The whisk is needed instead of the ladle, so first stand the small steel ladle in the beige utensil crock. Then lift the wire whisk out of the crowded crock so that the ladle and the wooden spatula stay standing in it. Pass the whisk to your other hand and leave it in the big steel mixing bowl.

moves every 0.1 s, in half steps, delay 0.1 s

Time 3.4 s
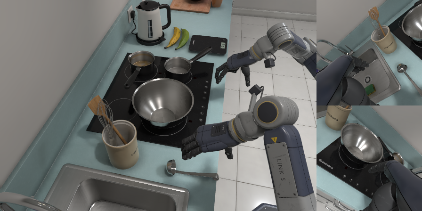C547 R569669436500600500403500523096t515490623i523602625m506604625r490540567l479539560e649659469 L531650345500600500597500477096t515512623i521394624m504394625r487393622l472396602e562635269

R478510469504480502500m500495500
R470516460504474502500t500507501i500497500m500497500
R465518451505468504500t500501500i499500500
R461518449505466504500i500501500m500499500
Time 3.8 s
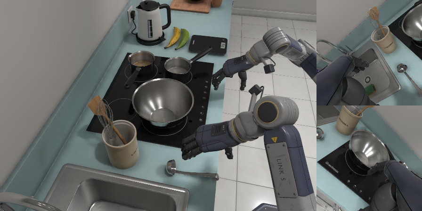C547 R564671430498600502400498508085t515497625i524596625m506598625r490540566l479539559e644661468 L531650345500600500597500477096t515512623i521394624m504394625r487393622l472396602e562635269

R460518447505466504500e461508491
R461520446506466506500
R462520448506464506500
R461520449505464504500
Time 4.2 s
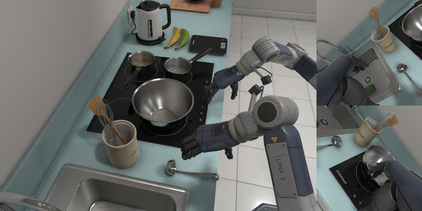C547 R555676419494600506402495482085t515497624i524597625m506597625r490540566l479539559e635663466 L531650345500600500597500477096t515512623i521394624m504394625r487393622l472396602e562634269

R461518449505466504500
R462518448506466506500
R462520448506466506500
R461520449505466504500e455506477
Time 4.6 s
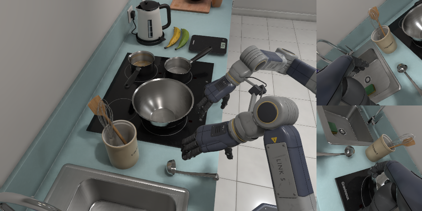C547 R546680408490599508411494456085t515497624i524597625m506597625r490540566l479539559e625666462 L531650345500600500597500477096t515512623i521394624m504394625r487393622l472396602e562635269

R461518449505464504500e457504477
R461518449506464506500e454502472
R462518448505466504500
R464520450505466504500
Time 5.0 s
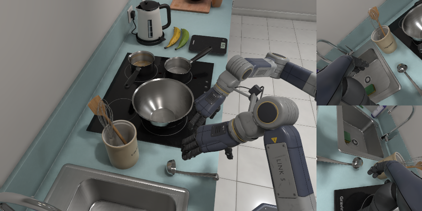C547 R536685397484598509426494433085t515497624i524597625m506597625r490540566l479539559e616667457 L531650345500600500597500477096t515512623i521394624m504394625r487393622l472396602e562635269

R462520451505466504500
R462518451506466506500
R461518449506464506500
R461518449506464506500
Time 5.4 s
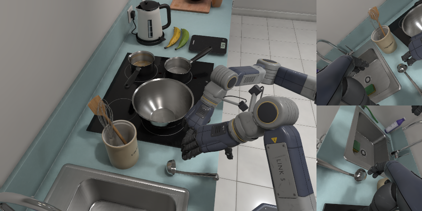C547 R527689386480598508446496416085t515497624i524597625m506597625r490540566l479539559e605669449 L531650345500600500597500477096t515512623i521394624m504394625r487393622l472396602e562635269

R462520451505466504500
R465522456505468504500e460496452
R465526460505472504500e467496455
R472528470503478505500
